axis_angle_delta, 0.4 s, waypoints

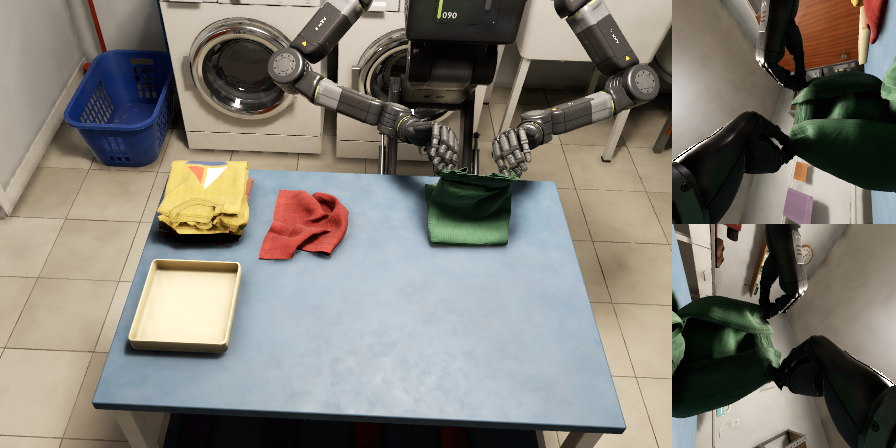R 542 -82 159, 99 0 -12, 7 79 61, 0, tips 16 48 124, 19 60 125, 3 49 126, -12 48 121, -27 49 110. L 549 67 159, 99 0 -12, -7 79 -61, 0, tips 17 -47 124, 23 -61 127, 3 -46 124, -13 -47 122, -28 -49 109. Base. Camera 1538 -280 1034, -69 -2 -73, -4 100 2

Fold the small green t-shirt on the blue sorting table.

right position: -3.0 -0.1 -2.0; rotation: -0.42 -0.91 0.01 3.4; thumb: 0.6 4.2 -2.8; index: 0.1 -2.4 -1.1; middle: 0.2 -1.5 -0.9; ring: 0.0 0.1 0.0; little: -0.1 0.0 0.0
left position: -3.0 -0.1 -2.0; rotation: 0.49 -0.87 -0.01 3.4; thumb: 0.4 -4.1 -2.8; index: -0.4 3.2 -1.6; middle: 0.3 0.9 -0.5; ring: 0.0 0.0 0.0; little: 0.0 0.0 0.0
base: 0.0 0.0 0.0
